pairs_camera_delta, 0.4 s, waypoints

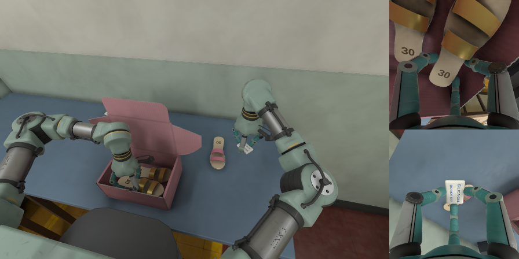R 190 58 712, 4 70 71, -100 9 -3, 38, tips 0 -26 146, 25 15 146, -22 12 145. L -247 216 715, -1 83 56, 68 42 -61, 55, tips 0 30 145, 38 -20 147, -31 -13 145. Base. Camera 721, -4 -70 -71

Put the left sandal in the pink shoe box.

R: position x=+0 y=+0 z=+0 grip=-15 thumb thumb_x=+1 thumb_y=+9 thumb_z=-3 index index_x=-11 index_y=-10 index_z=-5 middle middle_x=+4 middle_y=-1 middle_z=-1 | L: position x=+2 y=+26 z=+26 rotation rx=+0.2 ry=+0.1 rz=-0.2 grip=-15 thumb thumb_x=+0 thumb_y=-4 thumb_z=-1 index index_x=-16 index_y=+8 index_z=-4 middle middle_x=+9 middle_y=+1 middle_z=-2 | base forward=+0 left=+0 turn_left=+0.0
